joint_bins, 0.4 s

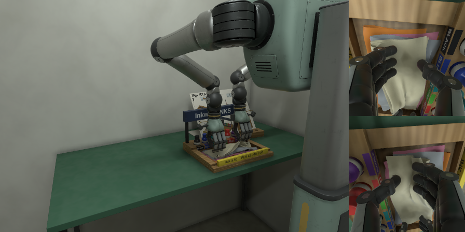R joints 85 23 -121 104 -60 -5 -11, 398 -107 66, -13 0 -99, -99 -1 13, 21, tips 0 -20 145, 23 18 146, 0 19 146, -23 18 146. L joints 85 16 -123 106 -58 -12 -3, 387 68 56, -4 0 -100, 100 -1 -4, 35, tips 0 27 145, 23 -25 147, 0 -26 147, -23 -26 146. Torso joints 850. Base. Camera -445 653 490, 88 -40 -26, -42 -91 -3

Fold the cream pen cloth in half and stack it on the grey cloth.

127 128 128 122 129 131 125 29 128 129 128 128 127 128 128 128 128 128 128 128 128 128 128 128 128 128 128 72 128 128 128 128 128 128 128 128 128 128 128 128 128 128 128 128
